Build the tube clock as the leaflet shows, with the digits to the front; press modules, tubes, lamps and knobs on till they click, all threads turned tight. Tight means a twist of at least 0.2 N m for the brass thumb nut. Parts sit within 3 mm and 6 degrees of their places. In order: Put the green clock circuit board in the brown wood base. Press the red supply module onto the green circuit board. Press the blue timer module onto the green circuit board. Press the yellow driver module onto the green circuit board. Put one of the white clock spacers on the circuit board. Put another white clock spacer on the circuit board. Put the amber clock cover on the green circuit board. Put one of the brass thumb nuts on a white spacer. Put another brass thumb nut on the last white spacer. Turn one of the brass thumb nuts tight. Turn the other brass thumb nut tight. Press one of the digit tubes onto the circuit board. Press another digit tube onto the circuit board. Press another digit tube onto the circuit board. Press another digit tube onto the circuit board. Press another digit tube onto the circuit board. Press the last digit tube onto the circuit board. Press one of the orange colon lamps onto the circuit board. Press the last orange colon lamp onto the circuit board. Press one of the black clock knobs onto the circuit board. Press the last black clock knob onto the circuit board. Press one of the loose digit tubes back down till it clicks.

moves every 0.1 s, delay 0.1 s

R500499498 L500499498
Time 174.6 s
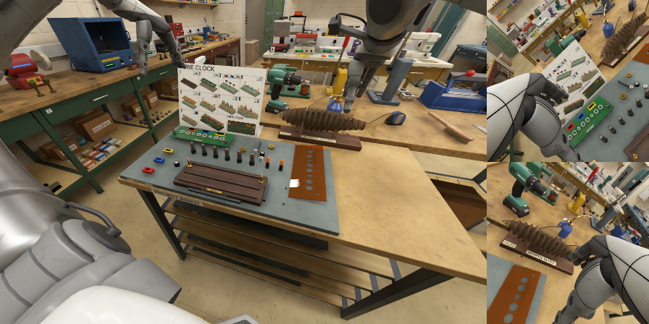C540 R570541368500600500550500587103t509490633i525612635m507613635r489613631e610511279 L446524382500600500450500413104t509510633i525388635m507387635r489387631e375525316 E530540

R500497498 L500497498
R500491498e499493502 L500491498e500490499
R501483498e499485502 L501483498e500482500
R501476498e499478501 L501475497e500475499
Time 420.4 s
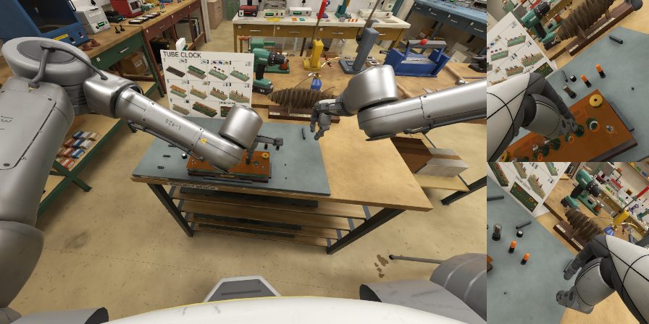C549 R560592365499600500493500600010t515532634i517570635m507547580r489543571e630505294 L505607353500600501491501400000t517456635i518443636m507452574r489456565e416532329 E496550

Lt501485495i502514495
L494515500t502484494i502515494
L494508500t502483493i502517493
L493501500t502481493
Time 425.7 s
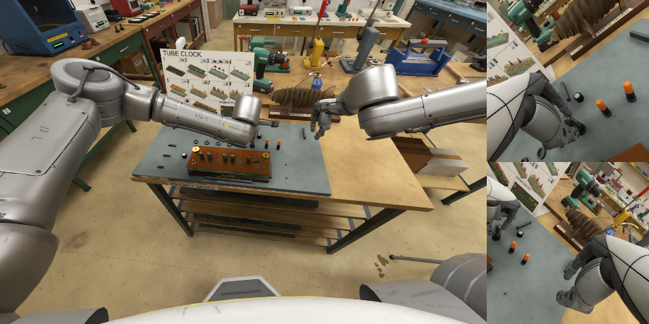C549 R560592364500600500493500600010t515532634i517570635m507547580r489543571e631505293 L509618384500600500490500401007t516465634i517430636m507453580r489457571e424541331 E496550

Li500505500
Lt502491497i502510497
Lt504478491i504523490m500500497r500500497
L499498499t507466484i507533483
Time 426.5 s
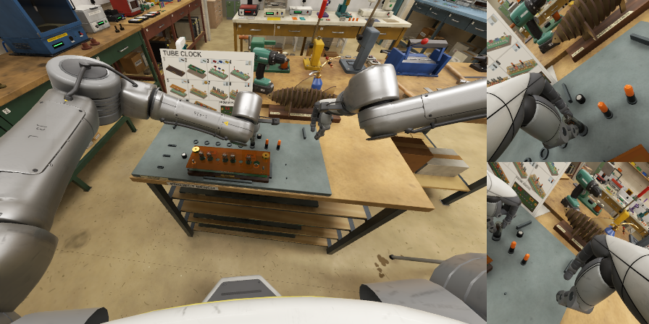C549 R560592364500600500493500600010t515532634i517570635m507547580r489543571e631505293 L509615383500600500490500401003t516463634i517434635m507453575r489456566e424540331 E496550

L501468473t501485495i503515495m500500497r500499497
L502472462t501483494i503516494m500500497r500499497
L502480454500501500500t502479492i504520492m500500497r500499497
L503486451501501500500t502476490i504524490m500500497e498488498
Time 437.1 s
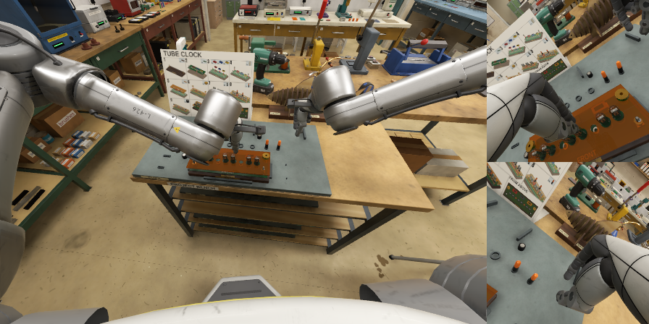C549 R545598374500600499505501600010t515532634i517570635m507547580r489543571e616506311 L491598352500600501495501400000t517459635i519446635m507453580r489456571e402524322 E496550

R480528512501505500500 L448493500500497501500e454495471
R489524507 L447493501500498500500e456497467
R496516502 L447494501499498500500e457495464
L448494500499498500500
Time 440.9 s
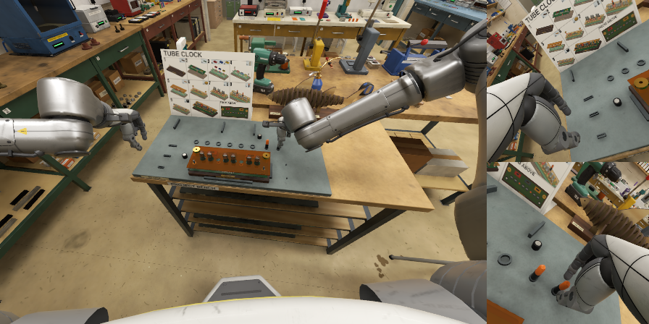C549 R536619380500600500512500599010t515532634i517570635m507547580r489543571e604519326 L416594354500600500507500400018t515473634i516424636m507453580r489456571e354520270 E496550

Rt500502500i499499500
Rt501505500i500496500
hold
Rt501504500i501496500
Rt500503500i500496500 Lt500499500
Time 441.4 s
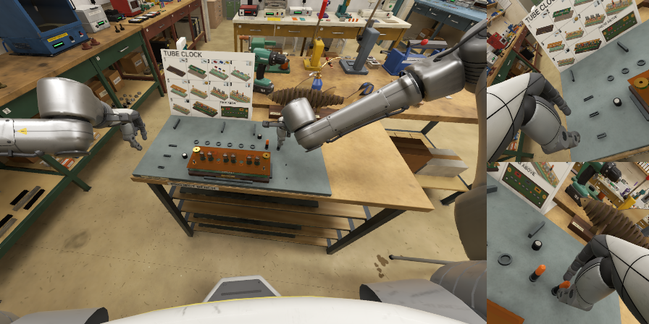C549 R536619380500600500512500599004t516536634i517566635m507547580r489543571e604519326 L416594354500600500507500400018t515473634i516424636m507453580r489456571e354520270 E496550

Rt500503500i500496500
Rt500503500i500496500
Rt500507498i501493498
R501500499t502521492i504479491m500500497r500501497
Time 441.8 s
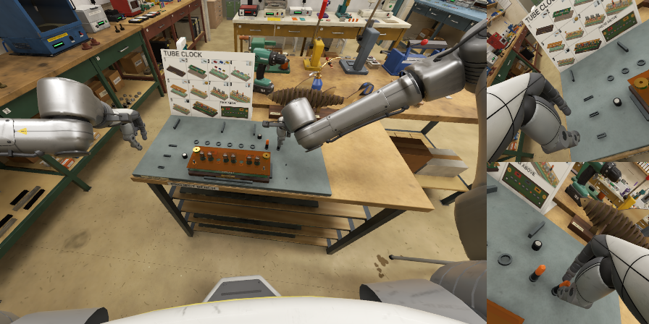C549 R536619380500600500512500599001t516538634i517563636m506547580r489543571e604519326 L416594354500600500507500400017t515472634i516424636m507453580r489456571e354520270 E496550

Rt504533484i507468483r500500497
R501498499t504534483i506467482m500500496r500500497
R500492498t504535482i507466481m500500497r500500497
R498484497t504535482m500500497r500500497
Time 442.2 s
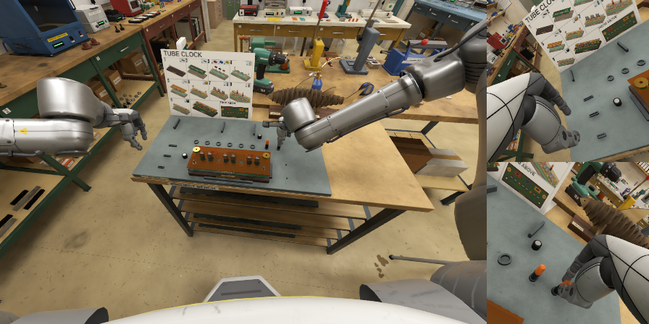C549 R537618380500600500512500599000t517541634i518561635m507547576r489544568e604519326 L416594354500600500507500400017t515472634i516424636m507453580r489456571e354520270 E496550

R490474492t504536482i507465480m500500497r500500497
R482466486t505536481i508464479m500500497r500501497
R474463480501500500500t505537480i508463479m500500497r500501497e484474499
R469464477t505537480m500500497r500501497e478473501
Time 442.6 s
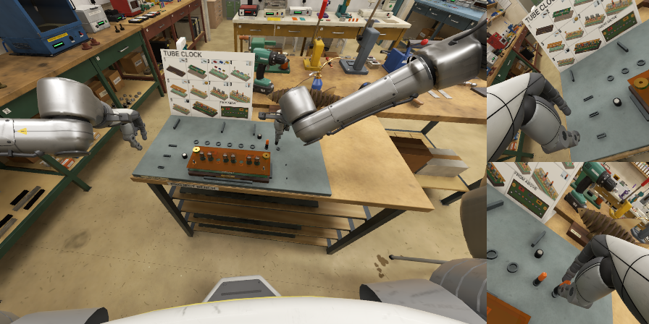C549 R531607377500600500512500599000t517541634i517561635m507547573r489544563e603514324 L416594354500600500507500400017t515472634i516424636m507453580r489456571e354520270 E496550

R466466475501500499500t505537480i508463478m500500497r500501498e474475503
R464469474t504537480m500500497e472477503
R462474472501500500500t504537480m500501498r500502499e468479504 L501499499
R460479471501500500500t505537480m500501498e464481505
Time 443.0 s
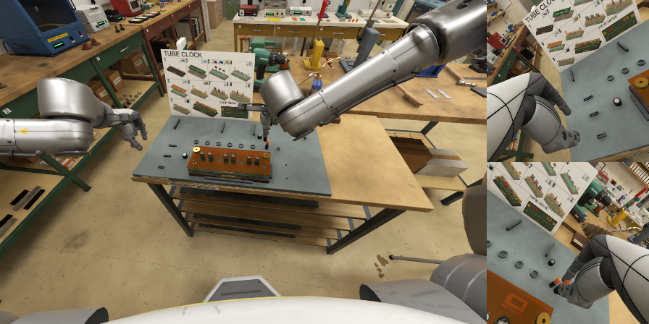C549 R517594367500600502512498599000t517541633i517562635m507547569r489546561e594503325 L416594354500600500507500400017t515472634i516424636m507453580r489456571e354520270 E496550

R460489471501500500500t505537480m500501499
R462502472501500500500t505537480
R471520478501500500500t505537480
R481533485t505537481e469523517
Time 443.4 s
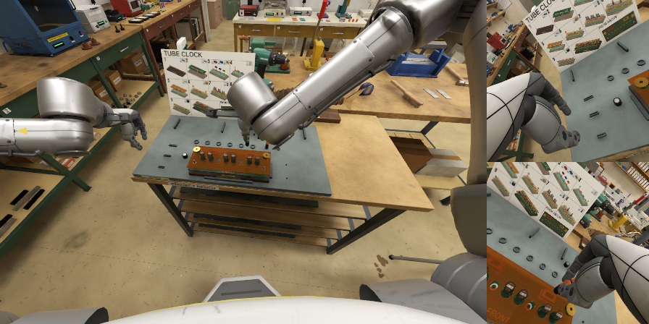C549 R501592356500600504512496599000t517541633i517562635m507549568r489547560e578498328 L417594354500600500507500400017t515472634i516424636m507453580r489456571e355520270 E496550

R492534492t504537481e480524514
R498525496t505537480
R501512498t505537480
Rt505537480
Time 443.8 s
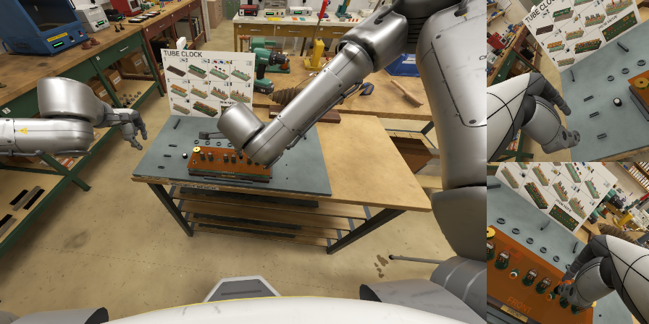C549 R497604352500600504512496599000t517541633i517562635m507549568r489547560e569506333 L417594354500600500507500400017t515472634i516424636m507453580r489456571e355520270 E496550

Rt505537480
R501499499t504537480
Rt504537481
Rt504537481
R502499500t504537481
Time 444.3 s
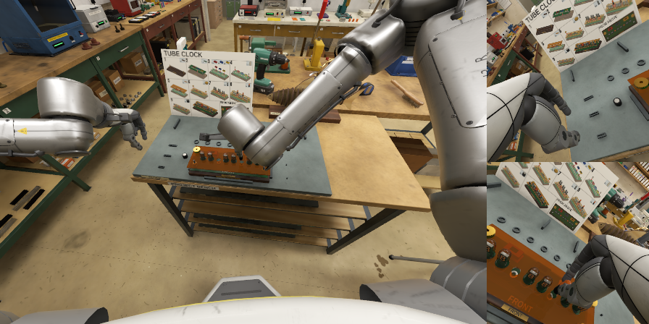C549 R497604353500600504512496599000t517541633i517562635m507549568r489547560e569507334 L417594354500600500507500400017t515472634i516424636m507453580r489456571e354520270 E496550

Rt504537481
Rt504537481
R502500499t504537481
Rt504537481
Rt504537481
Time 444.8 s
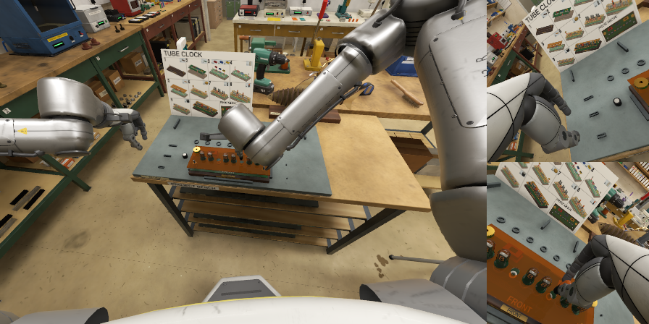C549 R498604353500600504512496599000t517541633i517562635m507549568r489547560e570507334 L417594354500600500507500400017t515472634i516424636m507453580r489456571e354520270 E496550

R501500499501500500500t504537481
R502502498t504537481
R502505497501500499500t504537481
R501506498t504537481
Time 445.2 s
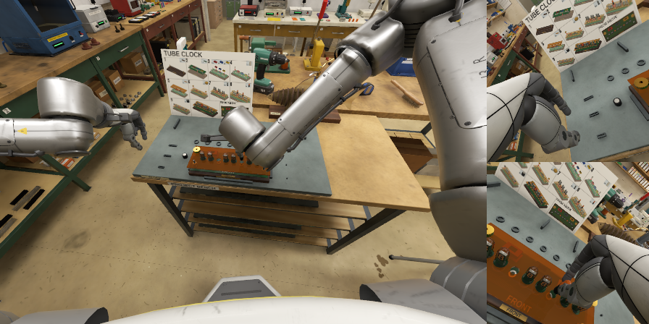C549 R498605353501600505512495599000t517541633i517562635m507549568r489547560e569508334 L417594354500600500507500400017t515472634i516424636m507453580r489456571e354520270 E496550

R501507499t504537481
R501509499t504537481
R501507498t504537481
R501504498t504537481
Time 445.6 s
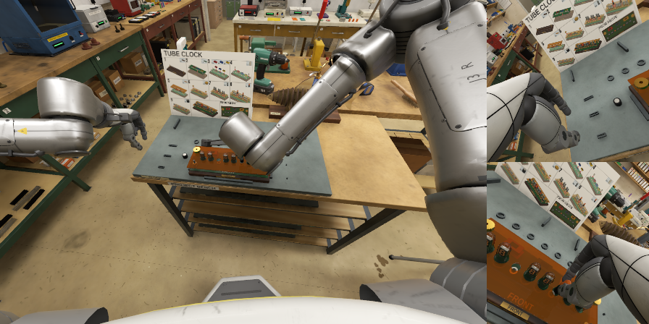C549 R498608353501600506512494599000t517541633i517561635m507549568r489547560e568510335 L417594354500600500507500400017t515472634i516424636m507453580r489456571e354520270 E496550

Rt504537480
Rt504537480
Rt504537480
R502501500t504537480
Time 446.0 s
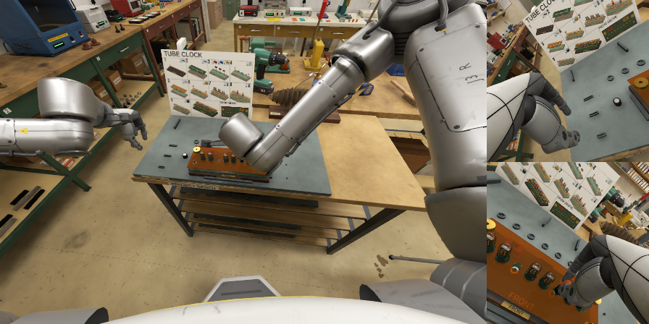C549 R498608353501600506512494599000t517541633i517561635m507549568r489547560e568511335 L417594355500600500507500400017t515472634i516424636m507453580r489456571e354520270 E496550

R502496499t504537480
R501492499t504537480
R501489499t504537480
R501490499t504537480e501492497
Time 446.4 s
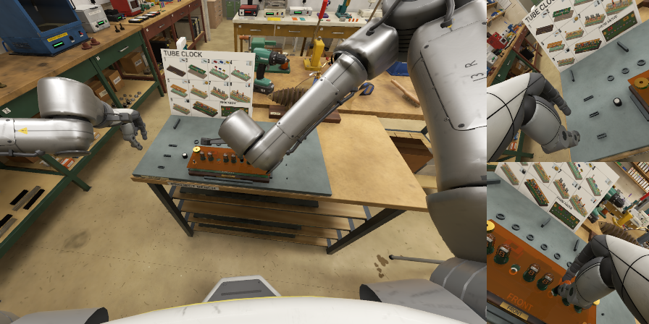C549 R498606352501600506512494599000t517541633i517561635m507549568r489547560e569510334 L417594354500600500507500400017t515472634i516424636m507453580r489456571e354520270 E496550

Rt504537480e501495499
R501498499t504537480
Rt504537480
Rt504537480
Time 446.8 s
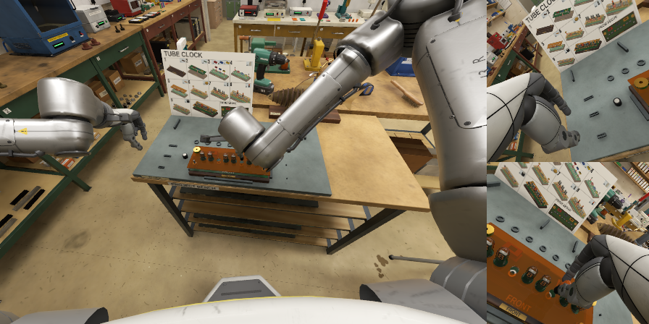C549 R498605353501600506512494599000t517541633i517561635m507549568r489547560e569508334 L417594354500600500507500400017t515472634i516424636m507453580r489456571e354520270 E496550

R501500499499500501500t504537481
R501502499t504537481
R501504499499500501500t504537480
R501506499t504537480
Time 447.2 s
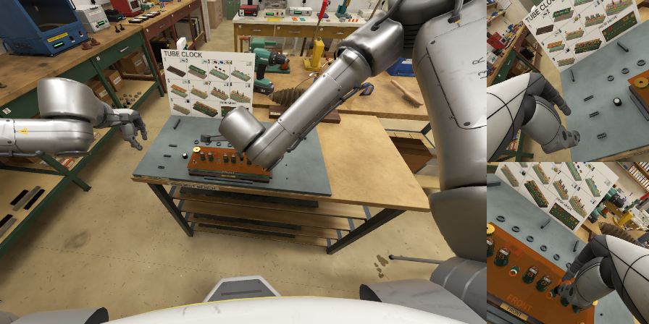C549 R498606353500600505512495599000t517541634i517561635m507549568r489547560e570508334 L417594354500600500507500400017t515472634i516424636m507453580r489456571e354520270 E496550

R501507499t504537480
R501509499t504537480
R501507499t504537480
Rt504537480
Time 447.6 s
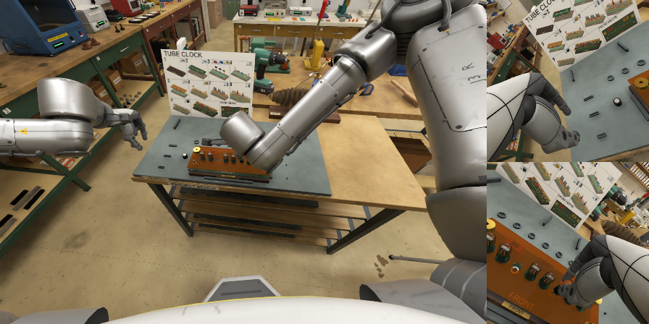C549 R498609353500600504512496599000t517541633i517561635m507549568r489547560e569511335 L417594354500600500507500400017t515472634i516424636m507453580r489456571e354520270 E496550

Rt504537480
Rt504537480
Rt504537480
Rt504537480
R501501499t504537481
R500504499499500500500t504537481
R500505499t504537480
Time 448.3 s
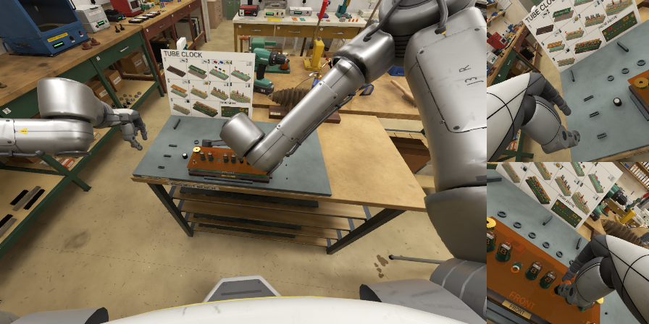C549 R498610353500600504512496599000t517541634i517561635m507549568r489547560e569512335 L417594354500600500507500400017t515472634i516424636m507453580r489456571e354520270 E496550

R501505499t504537480
R502506499t504537480e497503501
R501507499t504537481
R501508499t504537481
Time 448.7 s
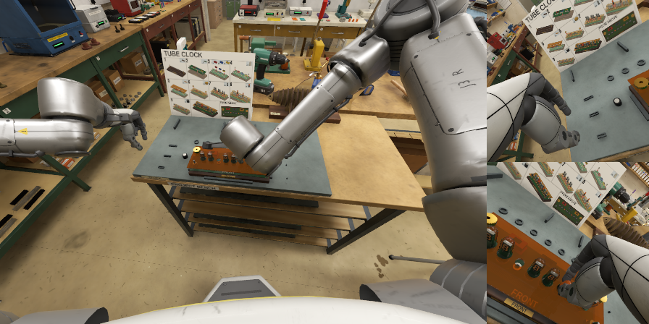C549 R498612352500600503512497599000t517541633i517561635m507549568r489547560e568514336 L417594354500600500507500400017t515472634i516424636m507453580r489456571e354520270 E496550

R502511499t504537481
R502514499t504536481
R502516499t505537480
R502516499t505537480
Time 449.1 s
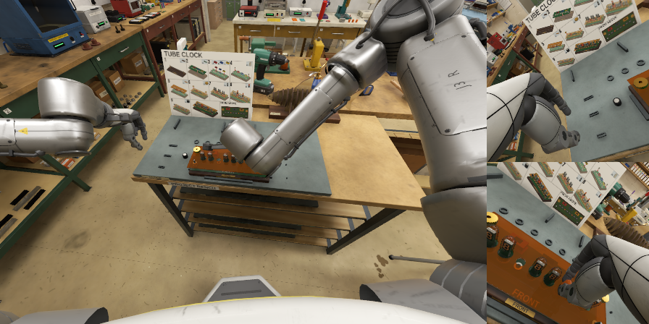C549 R497613353500600504512496599000t517541633i517561635m507549568r489547560e568515337 L417594355500600500507500400017t515472634i516424636m507453580r489456571e354520271 E496550

R504513499t504536481
R504506499t504535481
R504499500t504535481
R504497499t504535481
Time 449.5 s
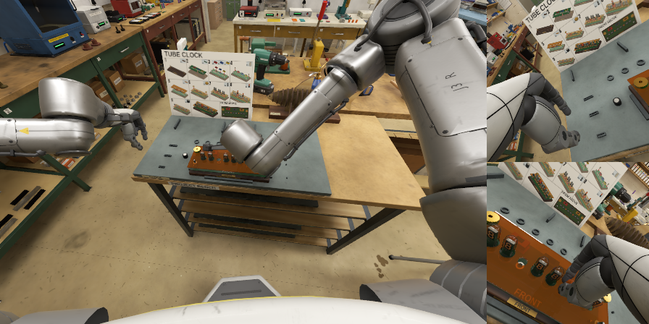C549 R497614353500600504512496599000t517542633i518561635m507549568r489547560e568515337 L417594355500600500507500400017t515472634i516424636m507453580r489456571e355520271 E496550

Rt504536480i507465479
Rt504536480
R503498499t505536480
Rt505536480
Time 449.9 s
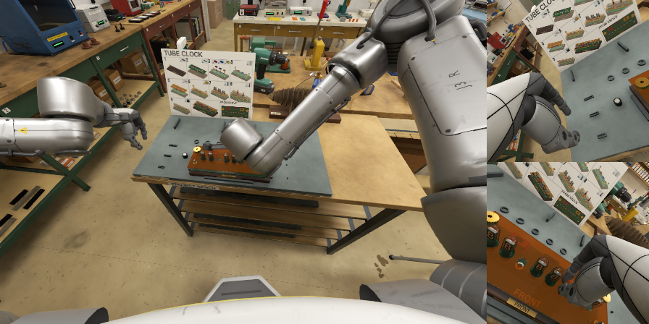C549 R497613352500600503512497599000t517542633i518561635m507549568r489547560e569515336 L417594354500600500507500400017t515472634i516424636m507453580r489456571e355520270 E496550

R503499499t505536480
R503500499t505536480
Rt505536480
Rt505536480
Rt505536480
Rt505536480
Rt503530486i505471485
Rt501512496i502488496
R503499499t500499500i500501500
R503498499
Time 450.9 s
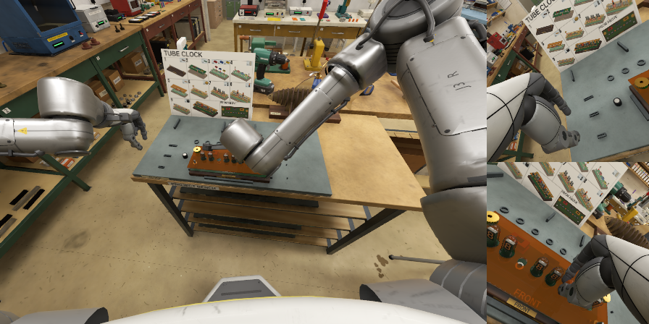C549 R497613352500600503512497599000t517541633i518561635m507549568r489547560e568515336 L417594354500600500507500400017t515472634i516424636m507453580r489456571e355520270 E496550

hold
R502498499t500500499i500500499
R502497499t500499499i500501499
R502495499t499493500i499506500m500500502r500499503
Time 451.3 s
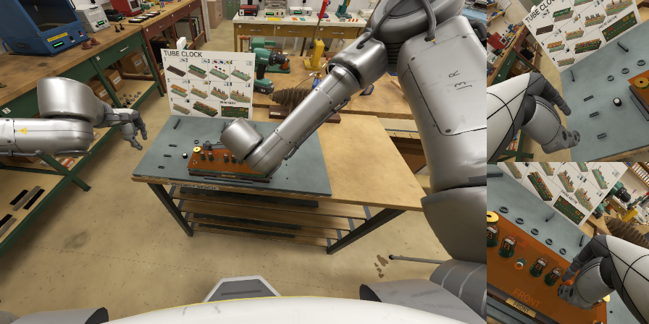C549 R497613352500600503512497599001t517539633i518563635m507549568r489547560e568515336 L417594354500600500507500400017t515472634i516424636m507453580r489456571e355520270 E496550

R502492499t498492501i498508501m500497505r500499505
R502483500m500500506r500499506e502486495
R503474502t499498501i499501501m500498506r500499506e505478492
R510471510i500499500m500500507r500498505e516479490
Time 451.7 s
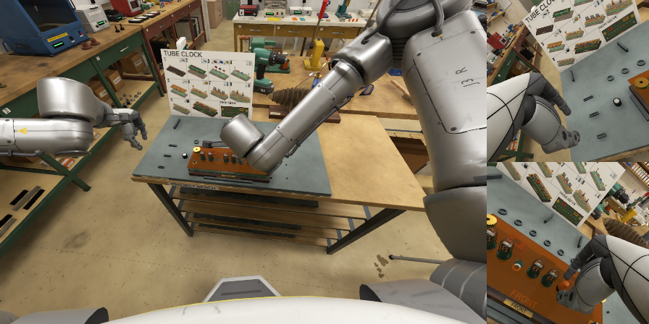C549 R498610353500600503512497599011t515531634i517571635m507547572r489546565e569512335 L417594354500600500507500400017t515472634i516424636m507453580r489456571e354520270 E496550

R520475519r500498504e528484489
R530486530499500500500e534491489
R536496536498500500500m500501502e535500491
R537505538e532508494
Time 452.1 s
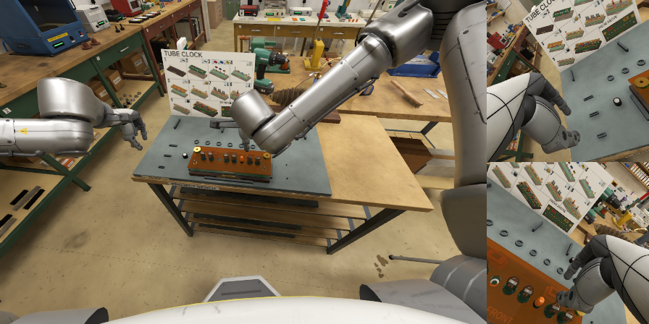C549 R505600360500600503512497599011t515531634i517570636m507547579r489543571e579504331 L417594354500600500507500400017t515472634i516424636m507453580r489456571e355520270 E496550

R536510537499500500500e528512496
R533515533e523515498
R530518530500500501500e518517499
R522519521500500501500e512517501
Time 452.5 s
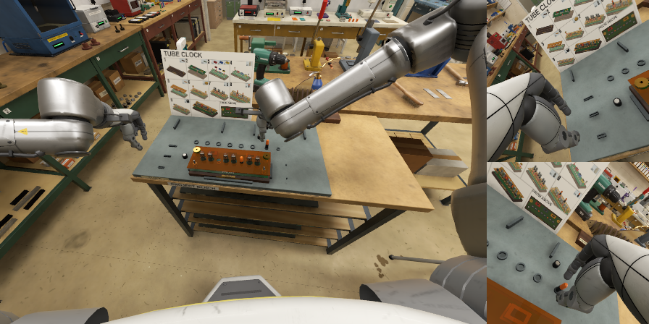C549 R519604376500600500511500599011t515531634i517570636m507547580r489543571e591508328 L416594354500600500507500400017t515472634i516424636m507453580r489456571e354520270 E496550

R512516511
R505510503
hold
hold
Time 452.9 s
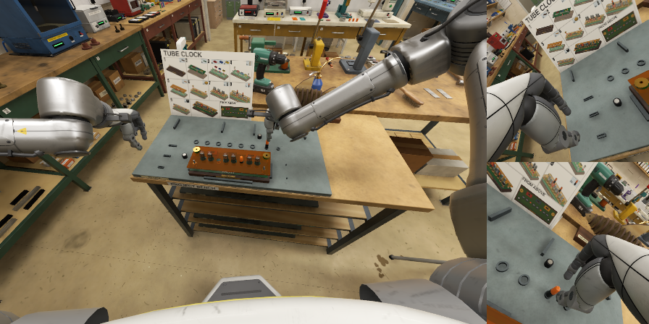C549 R524611382500600500511500599011t515531634i517570636m507547580r489543571e594513329 L416594354500600500507500400017t515472634i516424636m507453580r489456571e354520269 E496550

hold
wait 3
R500499499
hold
hold
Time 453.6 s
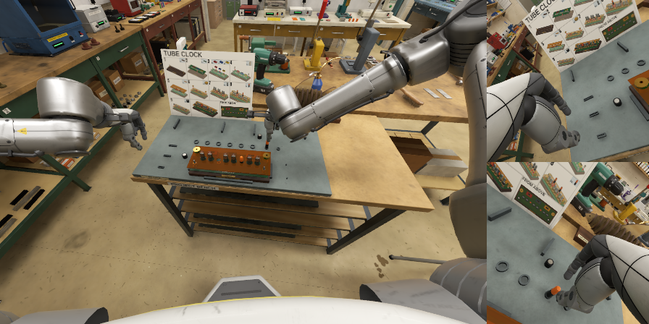C549 R524611382500600500511500599011t515531634i517570636m507547580r489543571e594514329 L416594354500600500507500400017t515472634i516424636m507453580r489456571e354520270 E496550

hold
R501503498
R500507498
R500510499
R501511500
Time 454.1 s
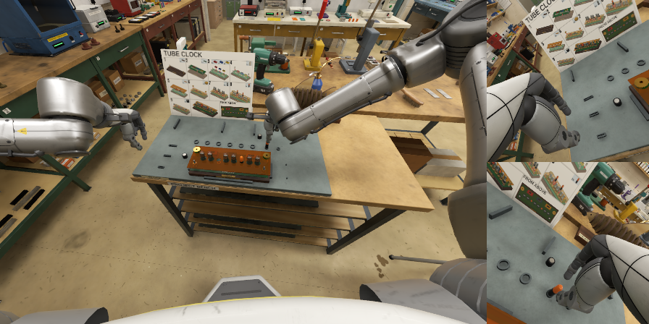C549 R524613382500600500511500599011t515531634i517570636m507547580r489543571e594515329 L416594354500600500507500400017t515472634i516424636m507453580r489456571e354520270 E496550

R501511499
R501511498
R501508499
R501506499
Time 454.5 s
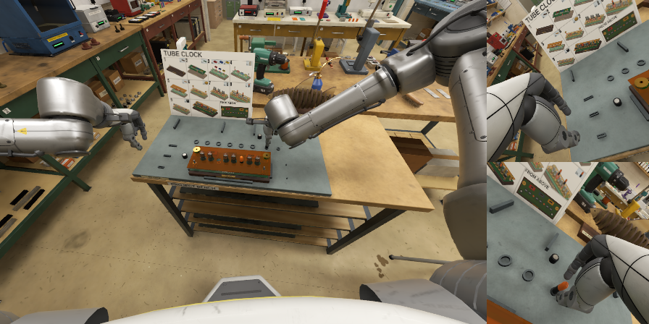C549 R524618382500600500511500599011t515531634i517570636m507547580r489543571e593519331 L416594354500600500507500400017t515472634i516424636m507453580r489456571e354520270 E496550

hold
hold
hold
Rt501504500i500496500
Rt501505500i500495500
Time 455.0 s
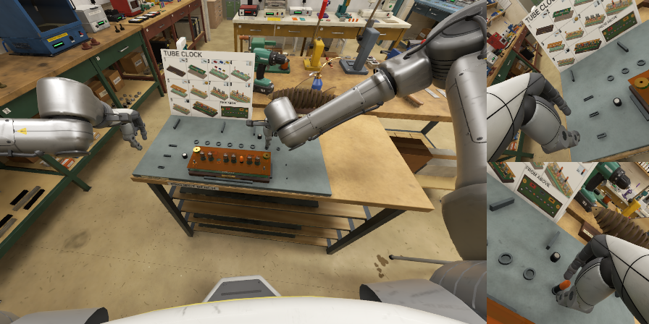C549 R524619382500600500511500599011t515531634i517570636m507547580r489543571e593520331 L416594354500600500507500400017t515472634i516424636m507453580r489456571e354520270 E496550

Rt501505500i500495500
Rt501505500i501495500
Rt501505500i501495500
Rt501505500i501494500
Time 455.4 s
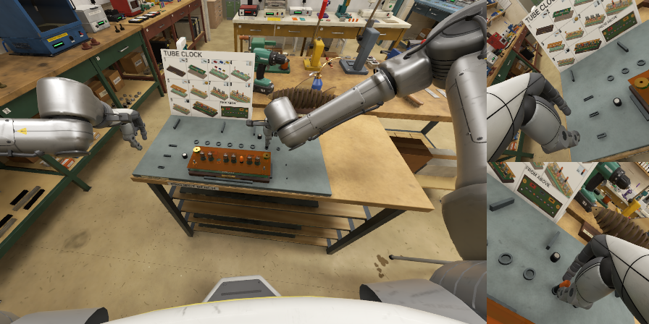C549 R524619382500600500511500599002t516538635i517564636m507547580r489543571e593520331 L416594354500600500507500400017t515472634i516424636m507453580r489456571e354520270 E496550

Rt501507497i501492497m500500499
Rt503523491i504477490m500500497r500500497
Rt505536481i507465480m500500496
Rt505539479i505463477r500500497
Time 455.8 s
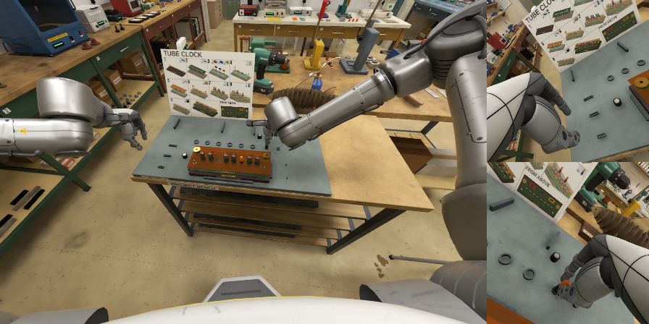C549 R524619382500600500511500599000t517540634i523561636m507547578r489543569e593520331 L416594354500600500507500400017t515472634i516424636m507453580r489456571e354520270 E496550

R500495499t505538480i503462477m500500497r500500497
R500488498t505538480m500500497r500500497e496490499
R494479494t505538480m500500497r500500497
R483470489t506538479m500500497r500501497
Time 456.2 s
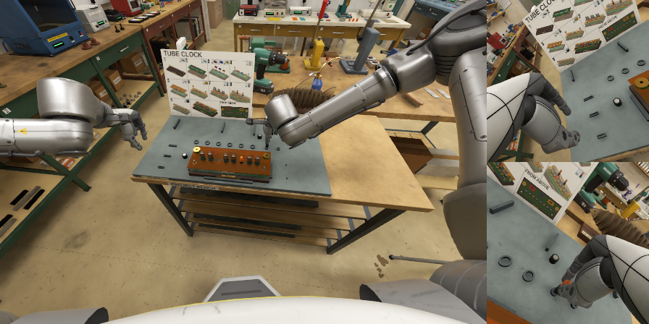C549 R524616381500600500511500599000t517540634i518561635m507547574r489544565e593518330 L416594354500600500507500400017t515472634i516424636m507453580r489456571e354520269 E496550

R472464484501501500500t506538479m500500497r500501497
R465463480t505538480m500500497r500501497e473474500
R461466477501500499500t505538480m500500497r500501498e467474501
R458468476t505538480m500500497e465477501
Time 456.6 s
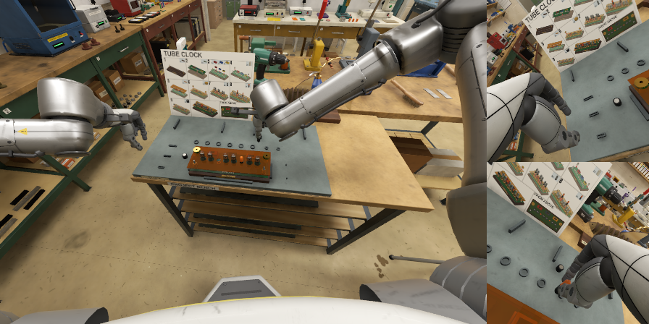C549 R512602375499600501512499599000t517541634i518561635m507548570r489545562e587509330 L416594354500600500507500400017t515472634i516424636m507453580r489456571e354520270 E496550

R457472475501500500500t505538480m500501498r500502499e463480501
R456476474501500500500t505538480e460483500
R455483473501500500500t505538480e456488501
R453493473501499500500t505538480e453494502
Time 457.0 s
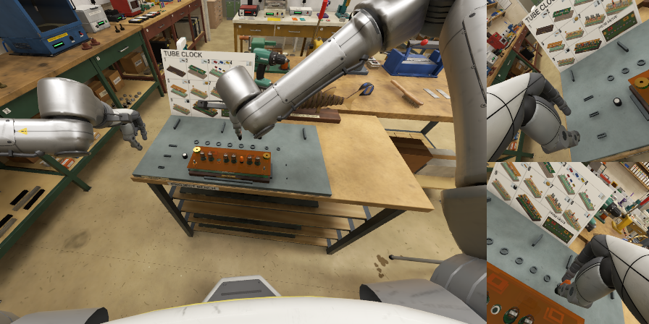C549 R494592365500600503512497599000t517541634i518561635m507549568r489547560e572499330 L417594354500600500507500400017t515472634i516424636m507453580r489456571e354520270 E496550

R458508476501499500500t505538480
R467526481501500500500t505538480
R480534487t505538480
R492532493t505538480
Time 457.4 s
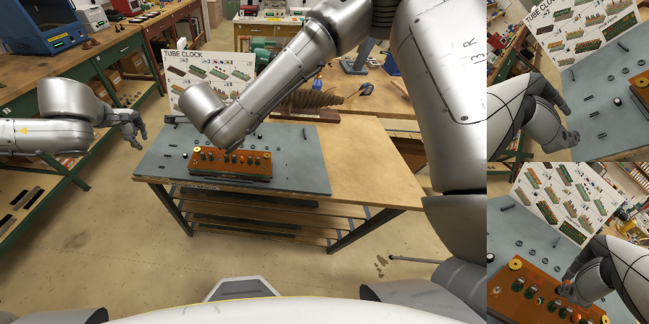C549 R478597356501600504512496599000t517541634i518561635m507549568r489547560e554501332 L417594354500600500507500400017t515472634i516424636m507453580r489456571e355520270 E496550

R499521497t505538480
R502509498t505538480
Rt505538480
R501499499t505538480
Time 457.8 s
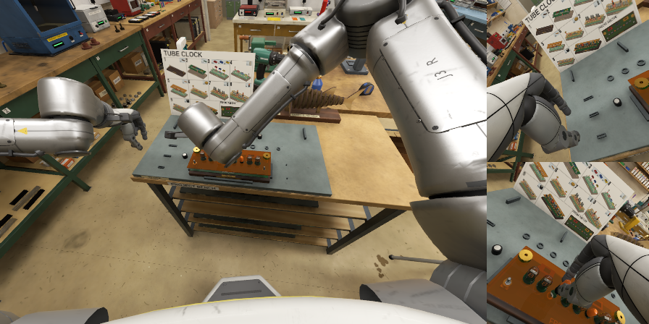C549 R476605355500600504512496599000t517541634i518561635m507549568r489547560e549508334 L417594354500600500507500400017t515472634i516424636m507453580r489456571e355520270 E496550

Rt505538480
R501500499500500502500t505538480
R503502499501500504500t505538480e507503502
R504504498501500505500t505538480e507505502
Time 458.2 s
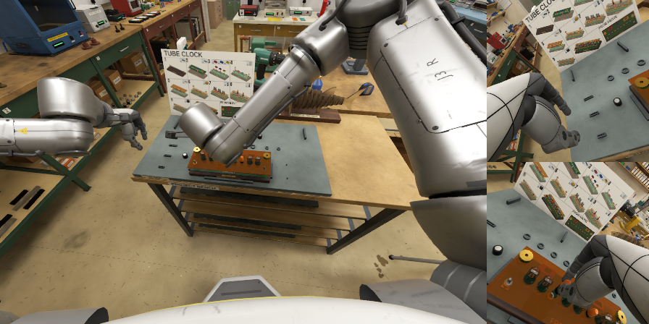C549 R476605355499600504512496599000t517541634i518561635m507549568r489547560e550509335 L417594354500600500507500400017t515472634i516424636m507453580r489456571e355520270 E496550

R503505498t505538480
R501506499t505538480
R500508499t505538480
R501508499t505538480
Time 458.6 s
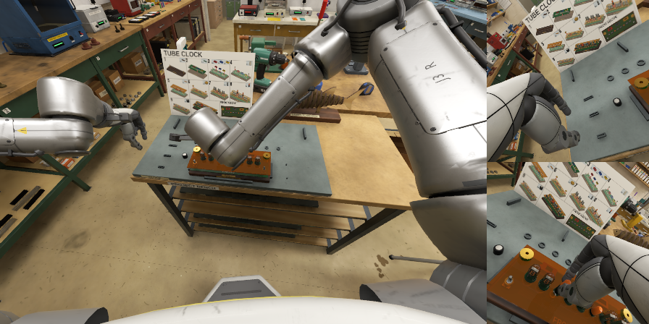C549 R477608355495600505512496599000t517541634i518561635m507549568r489547560e551510335 L417594354500600500507500400017t515472634i516424636m507453580r489456571e354520270 E496550

Rt505538480
Rt505538480
Rt505538480
Rt505538480
R501500499t505538480
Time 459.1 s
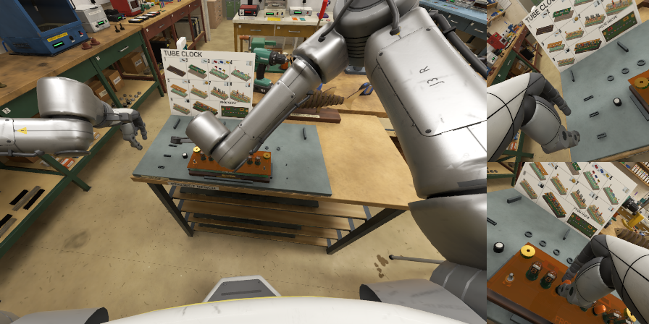C549 R477609355495600505512496599000t517541634i518561635m507549568r489547560e551512336 L417594354500600500507500400017t515472634i516424636m507453580r489456571e355520270 E496550

R500502500500499500500t505538480
R500504500t505538480
R501505499t505538480
R501506499t505538480
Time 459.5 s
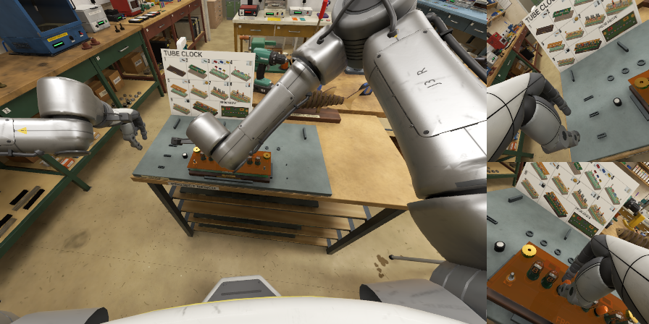C549 R476611355495600505511496599000t517541634i518561635m507549568r489547560e551513336 L417594354500600500507500400017t515472634i516424636m507453580r489456571e355520270 E496550

R501507499t505538480
R501508499t505538480
R502509499t505538480
R502512499499500500500t505537480
